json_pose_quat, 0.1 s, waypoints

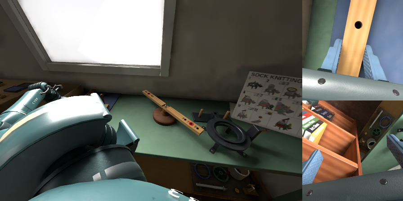R 398 -257 405, 0 0 -100, 0 100 0, 110. L -31 795 36, 25 25 -94, 71 -71 0, 36. Base. Head 52 36. Camera 83 69 479, 49 64 -59, 79 -61 0
{"right": {"position": [0.398, -0.257, 0.405], "rotation": [0.000, 0.000, -1.000, 0.000], "gripper": 0.110}, "left": {"position": [-0.031, 0.795, 0.036], "rotation": [0.067, -0.909, -0.377, -0.164], "gripper": 0.036}, "base": [0.000, 0.000, 0.000], "head": [0.912, 0.630]}

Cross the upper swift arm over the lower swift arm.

{"right": {"position": [0.399, -0.257, 0.406]}, "left": {"position": [-0.034, 0.793, 0.074], "gripper": 0.000}, "base": [0.000, 0.000, 0.001], "head": [0.906, 0.629]}
